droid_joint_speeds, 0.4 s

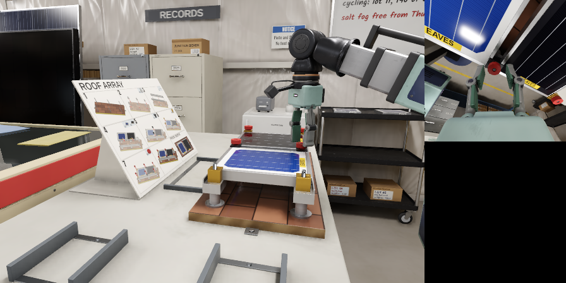R joints -70 109 39 39 0 -110 118, 220 477 999, 0 0 -100, 74 68 0, 44. Torso joints 557. Base. Camera -542 378 1157, 89 41 -22, 42 -91 0

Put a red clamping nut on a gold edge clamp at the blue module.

[0.14, -0.04, 0.060, 0.060, 0.00, 0.04, -1.66, 0.55, 0.000, 0.000, 0.000, 0.000]
